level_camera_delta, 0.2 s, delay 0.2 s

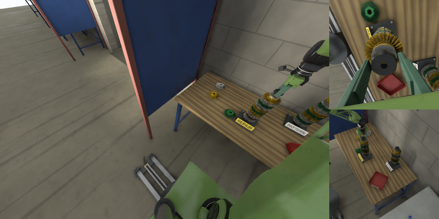R 692 481 478, 0 100 0, 69 0 72, 55. Base. Camera 801, 0 81 59, 100 0 0

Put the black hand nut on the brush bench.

R500500500500530500479 B500500500
